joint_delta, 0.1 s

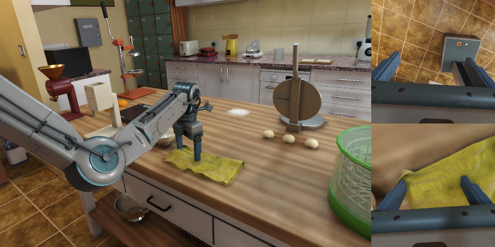R joints 21 36 78 36 -100 25, 569 -531 20, 2 3 -100, -53 -85 -4, 92. L joints -19 144 123 129 -47 26, 451 378 336, 0 0 -100, 0 -100 0, 110. Torso joints 858. Camera -95 -826 427, 84 38 -38, 38 -92 -6

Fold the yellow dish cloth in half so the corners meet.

R505524546510451495500 L501499501499500501500
